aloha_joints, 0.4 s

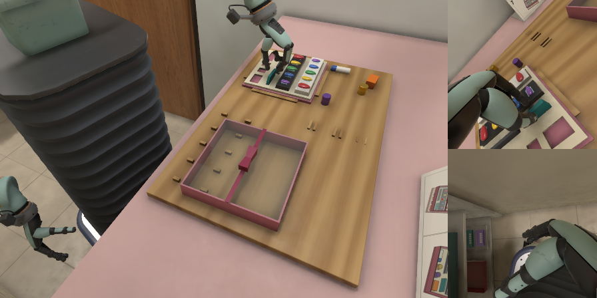R joints -27 13 -19 64 -143 1 -79, 135 -235 552, 67 57 -47, -5 -60 -80, 81, tips 13 -10 103, 18 89 104, 3 90 105. L joints 6 87 -45 130 35 -60 108, 319 366 864, -5 -9 -99, -96 -29 7, 7, tips 13 -25 104, 13 -54 106, 6 -36 63. Torso joints 314. Base. Camera 661 -176 1255, -47 48 -74, 74 68 -2
[0.106, 1.523, -0.783, 2.267, 0.612, -1.041, 1.885, 0.09, 0.013, -0.025, 0.104, 0.013, -0.054, 0.106, 0.006, -0.036, 0.063, -0.480, 0.222, -0.337, 1.122, -2.490, 0.015, -1.373, 1.00, 0.013, -0.010, 0.103, 0.018, 0.089, 0.104, 0.003, 0.090, 0.105, 0.314, 0.000, 0.000, 0.000]

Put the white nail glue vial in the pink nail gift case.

[0.111, 1.565, -0.767, 2.297, 0.646, -1.041, 1.890, 0.09, 0.013, -0.025, 0.104, 0.013, -0.054, 0.106, 0.006, -0.036, 0.063, -0.480, 0.222, -0.336, 1.122, -2.491, 0.015, -1.374, 1.00, 0.013, -0.010, 0.103, 0.018, 0.089, 0.104, 0.003, 0.090, 0.105, 0.314, 0.000, 0.000, 0.000]
